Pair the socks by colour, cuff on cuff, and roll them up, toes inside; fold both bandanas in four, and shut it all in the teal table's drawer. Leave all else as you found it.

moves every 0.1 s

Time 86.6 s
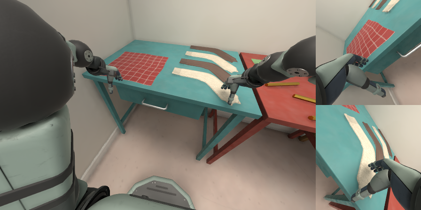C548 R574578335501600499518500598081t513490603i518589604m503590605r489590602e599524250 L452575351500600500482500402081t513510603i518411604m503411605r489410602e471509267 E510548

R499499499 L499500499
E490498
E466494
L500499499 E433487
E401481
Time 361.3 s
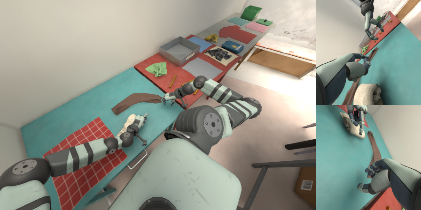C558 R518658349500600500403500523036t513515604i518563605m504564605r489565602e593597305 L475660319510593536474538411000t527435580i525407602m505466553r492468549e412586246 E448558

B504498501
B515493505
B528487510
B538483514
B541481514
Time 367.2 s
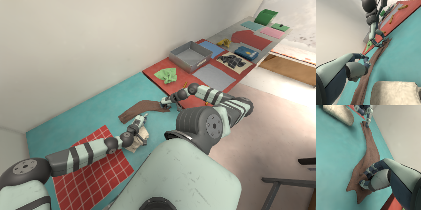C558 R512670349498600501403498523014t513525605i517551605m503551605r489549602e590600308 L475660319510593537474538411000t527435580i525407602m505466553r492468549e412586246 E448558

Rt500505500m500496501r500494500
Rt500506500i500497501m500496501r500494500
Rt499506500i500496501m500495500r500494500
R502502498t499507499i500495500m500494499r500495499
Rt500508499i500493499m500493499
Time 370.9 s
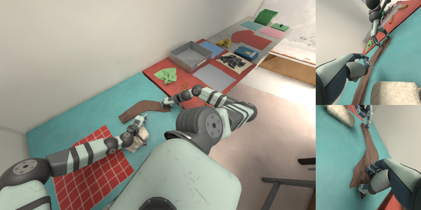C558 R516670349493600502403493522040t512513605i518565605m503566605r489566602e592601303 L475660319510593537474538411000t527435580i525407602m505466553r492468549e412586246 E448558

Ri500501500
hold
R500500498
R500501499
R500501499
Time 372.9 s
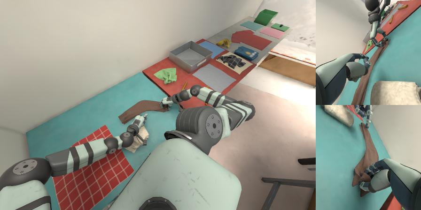C558 R513670349493600502403492522023t513521605i517556605m503557605r490556602e591602304 L475660319510593537474538411000t527435580i525407602m505466553r492468549e412586246 E448558

R499502500t500505500i500495500m500496500r500495500
R498502500t500505500i500495500m500495500r500495500
R498502499t500505500i500494500m500495500r500495500
R499502499t500505500i500495500m500495500r500495500
R499503499t500506500i500494500m500495500r500495500
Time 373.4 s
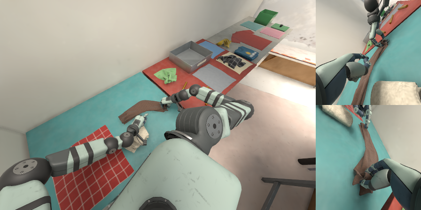C558 R512670350493600502403492522012t513526605i518550606m503550605r489549602e590602306 L475660319510593537474538411000t527435580i525407602m505466553r492468549e413586246 E448558

R499502499t500506500i500494500m500495500r500495500
Rt500507499i500494500m500495500r500495500
Rt500509499i500493499m500494500r500495500
Rt500509499i500492498m500494500r500495500
Rt500504499i500497499m500494499r500495500
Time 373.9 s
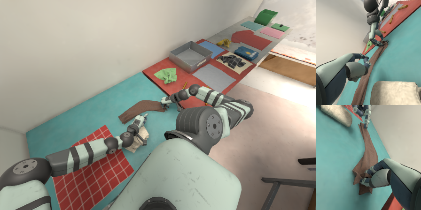C558 R511670350493600502403492522004t513528606i518545606m503545606r489542602e590602306 L475660319510593537474538411000t527435580i525407602m505466553r492468549e413586246 E448558

Rr500496500
Rt500513497i499493498m501496498
Rt501519494i499490496m501495497
Rt502523492i499488495m501494497
R502502498
Ri498488495
hold
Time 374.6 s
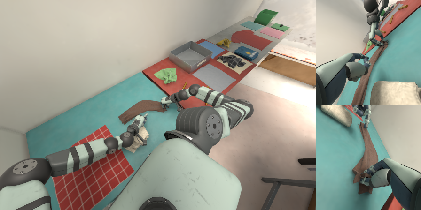C558 R512670350493600502403493522002t513529606i520543606m503544606r489539602e590602306 L475660319510593536474538411000t527435580i525407602m505466553r492468549e413586246 E448558

R500499499
R500497499499500496500
R499495498498500491500
R499492498497500489500
R498490499497501489500
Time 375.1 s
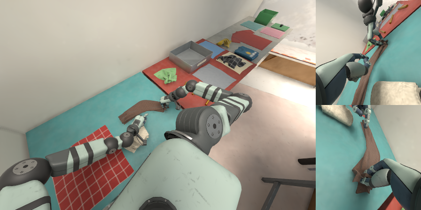C558 R512668349504600499403504522002t513529606i519543606m503543606r489539603e589598312 L475660319510593536474538411000t527435580i525407602m505466553r492468549e412586246 E448558

R495491499497500487500
R492493499496500485500
R491495500496500484500
R491496501496500484500
R492496501496500484500
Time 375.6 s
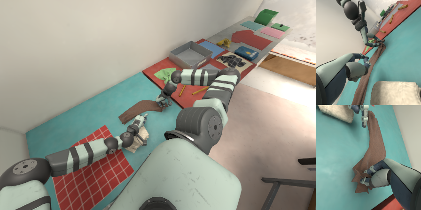C558 R509665350534594491409535521001t513529606i519543606m503543606r489539602e575582333 L475660319510593536474538411000t527435580i525407602m505466553r492468549e412586246 E448558

R493495501497500484500
R492496501497500484500
R491497500496500484500
R490499499496500485500
R491502499497500486500
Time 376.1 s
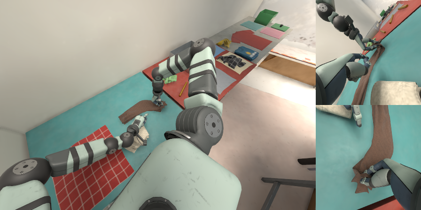C558 R506663350558580486422560518001t513529606i519543606m503543606r489539602e544560348 L475660319510593536474538411000t527435580i525407602m505466553r492468549e413586246 E448558

R491504499497500486500
R491505500497500487500
R491505500497500487500
R492504499497500486500
R492504499497500486500
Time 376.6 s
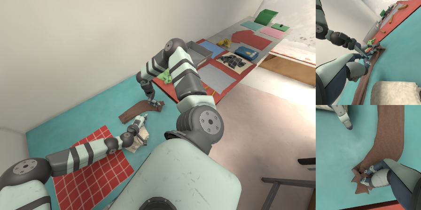C558 R502666351579559481443581513001t513529606i519543606m503543606r489539602e518561349 L476660319510593536474538411000t527435580i525407602m505466553r492468549e413586246 E448558

R492505499497500487500
R494503499498500491500
hold
hold
hold
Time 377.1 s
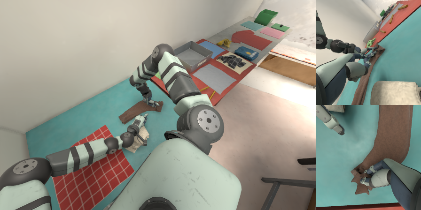C558 R500667351584550480452587511001t513529606i519543606m503543606r489539602e506565347 L476660319510593536474538411000t527435580i525407602m505466553r492468549e413586246 E448558

hold
hold
R497499500
R494499500500499500500
R493500500
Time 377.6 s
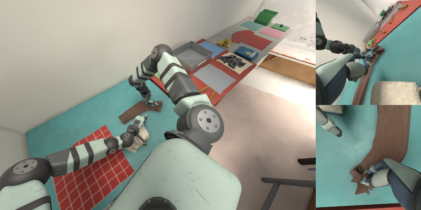C558 R499667352585550480452587511001t513529606i519543606m503543606r489539602e505565346 L476660319510593536474538411000t527435580i525407602m505466553r492468549e413586246 E448558

R493500500500499501500
R496499500
hold
hold
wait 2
R501497498t501517494i498493497m500498498r499503501
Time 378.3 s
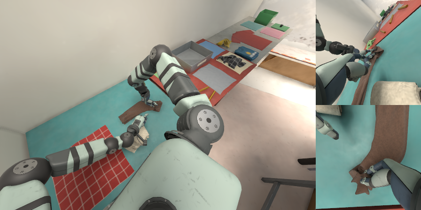C558 R497667352584550481451586511001t513529606i519543606m503543606r489539602e504565346 L476660319510593536474538411000t527435580i525407602m505466553r492468549e413586246 E448558

R501495498501501501500t500498500i499511502m500514502r498515503
R501494499t500477500i501529502m500527501r498534502
R502493498501500501500t500468499i500531500m500535499r501537499
R502494498501500501500t500470498i498525498
R501495499t500484498i497523496m501520498
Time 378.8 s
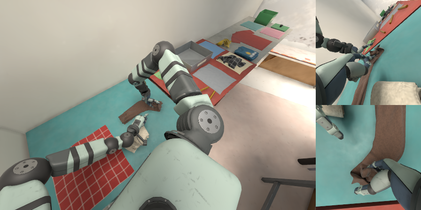C558 R498664352583552481449585513057t513501605i518570607m503572606r489576603e506562347 L476660319510592537474538411000t527435580i525407602m505466553r492468549e413586246 E448558

R499496499500500502500i497520496m501517498r501509498
R497497500500500503500i498518496m501515498r501507498
R496498500501500504500i499516496m500513498r500503499
R496497500501500503500i500514496
R497497500501500503500r500498501
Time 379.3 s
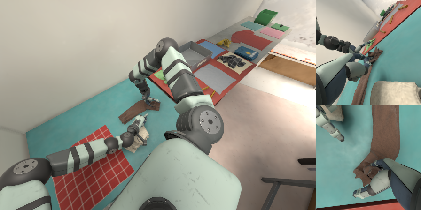C558 R496661352580557482445582514075t513498604i517584604m503585604r489582602e509560347 L476660319510593536474538411000t527435580i525407602m505466553r492468549e413586246 E448558

R497497500501500503500
R495497500501500504500i500507498m501502500
R493497500501500505500i501505499m501500501
R493497500501500506500i501502500m501498501
R493497500501500506500i501499501m500496501
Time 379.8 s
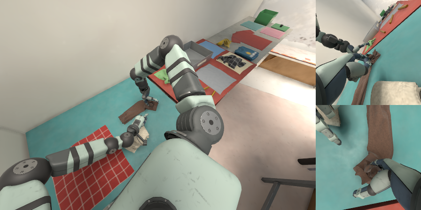C558 R493660353575564483438577515078t513498604i518589603m504587604r490581602e513558347 L476660319510593536474538411000t527435580i525407602m505466553r492468549e413586246 E448558

R493496501502500506500i500497502m500494501
R493497501502500506500i500496502m499495501
R496498499i500494502
Ri500494501
Rm500499500
hold
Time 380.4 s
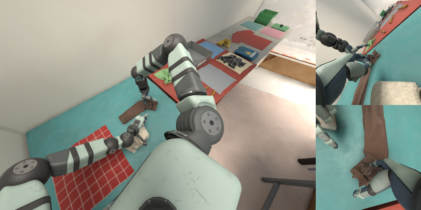C558 R491660353570569484433572516071t513498604i518581605m503581605r490581602e516557348 L476660319510593536474538411000t527435580i525407602m505466553r492468549e413586246 E448558

hold
hold
hold
R501499499
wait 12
R502502498501500504500
R504504498502500508500
R506505498502500510500
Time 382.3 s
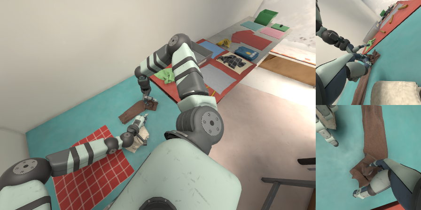C558 R492661353565575485427567517071t513498604i518581605m503581605r490581602e521557349 L476660319510593536474538411000t527435580i525407602m505466553r492468549e413586246 E448558

R505504498502499509500
R502502498
R500500499500500502500
hold
hold
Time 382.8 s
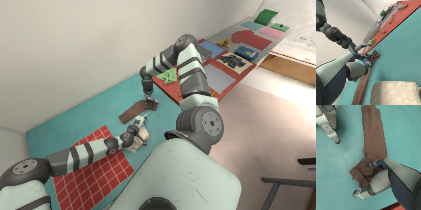C558 R492663353560579486423561518071t513498604i518581605m503581605r490581602e528558349 L476660319510593536474538411000t527435580i525407602m505466553r492468549e413586246 E448558

hold
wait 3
R500500498
hold
hold
R500500499
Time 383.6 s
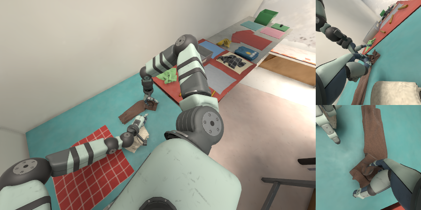C558 R492663353559579486423561518071t513498604i518581605m503581605r490581602e527558349 L476660319510593536474538411000t527435580i525407602m505466553r492468549e413586246 E448558

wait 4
R501500499
hold
hold
R500500498
Ri500499500
hold
hold
hold
Ri500501500
hold
hold
R501500499
hold
hold
R500500499i501501500
hold
hold
Ri500501500
hold
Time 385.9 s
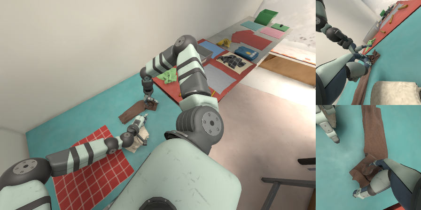C558 R492664353559579486423561518070t513498604i518580605m503580605r490581602e527558349 L476660319510593536474538411000t527435580i525407602m505466553r492468549e413586246 E448558

hold
R503500498
R507500497
R510499496
R511500497m500501500
R510500497
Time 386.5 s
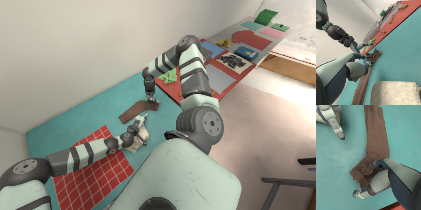C558 R496664352559579486423561518070t513498604i518581606m503580605r490581602e531558349 L476660319510593536474538411000t527435580i525407602m505466553r492468549e413586246 E448558

R509500496
R509500497
R510499497
R510500497
R509500497
